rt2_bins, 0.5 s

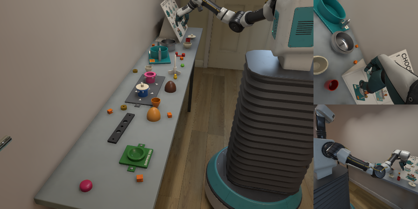R 574 -590 934, 13 -31 -94, 93 37 1, 17, tips 15 24 124, 15 69 125, 7 43 74, -10 40 66, -22 40 59. Base. Camera 344 1145 1403, 19 -82 -55, -97 -22 0

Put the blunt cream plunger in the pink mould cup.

0 88 68 101 130 130 100 209 128 128 128 128 128 128 128 128 128 128 128 128 128 128 128 128 128 128
